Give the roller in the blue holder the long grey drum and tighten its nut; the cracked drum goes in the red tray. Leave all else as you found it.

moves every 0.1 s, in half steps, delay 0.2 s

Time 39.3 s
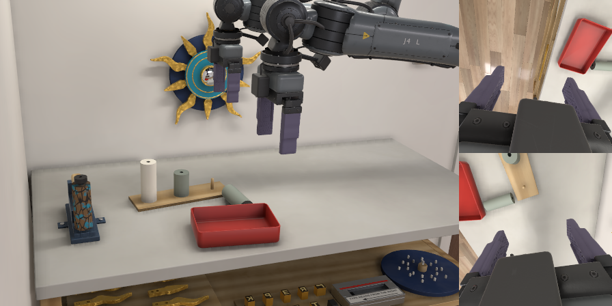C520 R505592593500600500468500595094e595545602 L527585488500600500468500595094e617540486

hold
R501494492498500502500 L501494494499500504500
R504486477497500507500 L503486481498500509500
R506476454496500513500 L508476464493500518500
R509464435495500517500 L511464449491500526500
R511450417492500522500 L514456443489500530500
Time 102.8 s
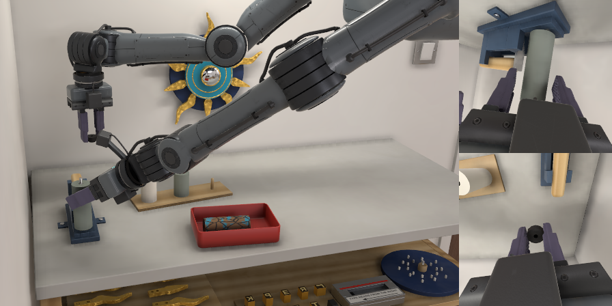C520 R426615571500600500412500453025e504559585 L430629521421553531463499407058e536548464

R504484467 L550448485
R504472442 L567446502
R506464422 L582452524
R511472404 L592462546
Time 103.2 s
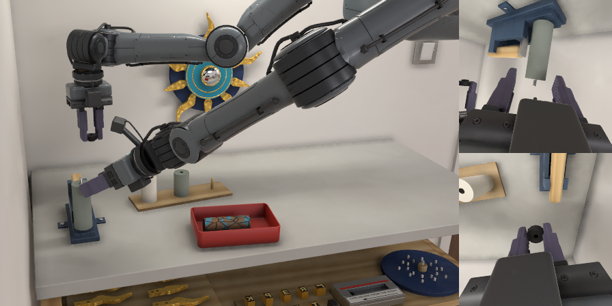C520 R426613565500600500412500453025e505559583 L439620518421553530464499407058e536543450

R513484392 L596468560
R512494388 L599470563
R510500388 L595470562
R510504399 L585474554e496500511
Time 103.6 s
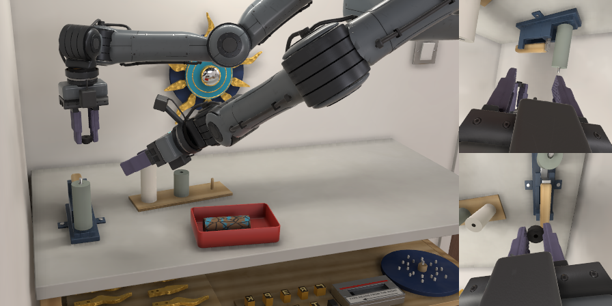C520 R429608543500600501412500453025e505557572 L460612529421553531463499407058e538540441

R509508415 L572480548e493498516
R506516444 L551484535
R503520471 L535490524
R500514490 L519494513
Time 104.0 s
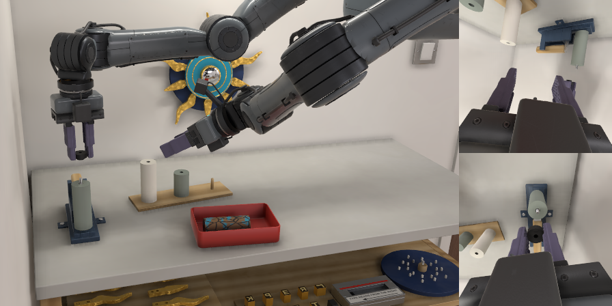C520 R430609523500600501412500453025e503551566 L477606540421553531463499407058e538540442

R499504496
hold
R500500500
hold
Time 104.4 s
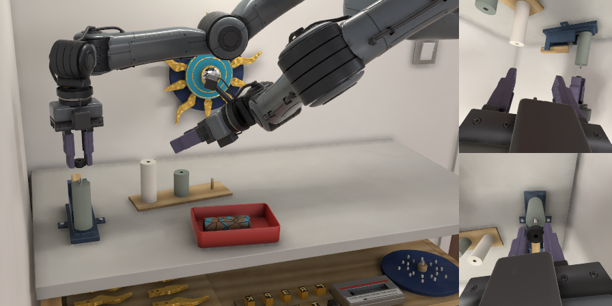C520 R431611520500600500412500453025e502550565 L481605542421553531463499407058e537540444

hold
R500502500
R500506500
R500508502
R500508502
R500510500
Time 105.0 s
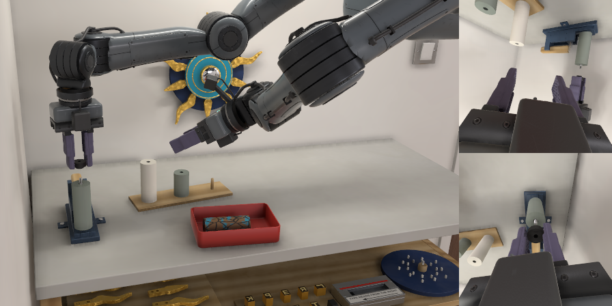C520 R431612521500600500412500453025e502550565 L481605542421553531463499407058e537540444

R500510498
R500508498
R500508500
R500510500
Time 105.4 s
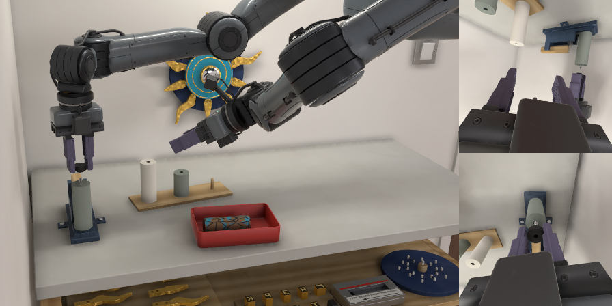C520 R431614521500600500412500453025e502550566 L481605542421553531463499407058e537540444

R500510500
R500508500500492500500
R500504500500478500500
R500502500500468500500
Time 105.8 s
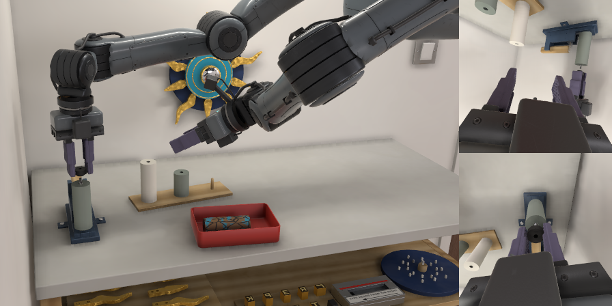C520 R431616521500600500412500453025e502550566 L481605542421553531463499407058e537540444

R500504500500464500500
R500504500500462500500
R500504502500462498500
R500502500500464498500
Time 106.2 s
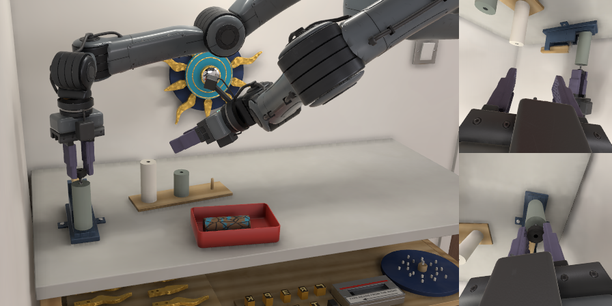C520 R431617520500600500424500435025e500548566 L481605542421553531463499407058e537540444

R500502500500464500500
R500504500500472500500
R500506500
R500508500500498500500
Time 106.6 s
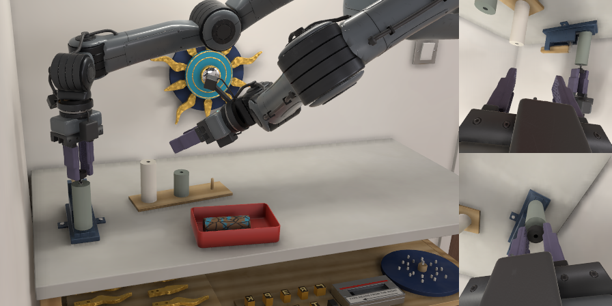C520 R431618521500600500445500416025e498545566 L481605542421553531463499407058e537540444

R500506500
R500504500
hold
hold
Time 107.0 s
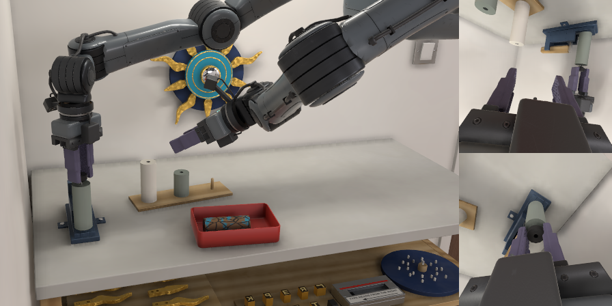C520 R431619521500600500450500413025e497544566 L481605542421553531463499407058e537540444

hold
hold
R500500500500542500500
R500500500500586500500
